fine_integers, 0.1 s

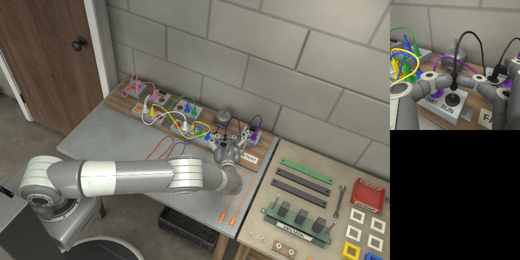R 728 -304 98, 89 43 -17, 43 -90 0, 5, tips 0 -16 158, 30 95 176, 0 12 160, -30 94 176. Base. Camera -219 -559 1289, 59 25 -77, 46 -89 6
72769,-30434,9809,-21512,-4901,-18069,483,0,-1600,15784,3034,9496,17635,0,1213,16035,-3034,9418,17624,0,0,0

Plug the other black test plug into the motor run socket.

72874,-30431,9592,-21541,-4886,-18070,0,0,-711,15274,3034,9559,17556,0,-185,15235,-3034,9491,17633,10,0,-1
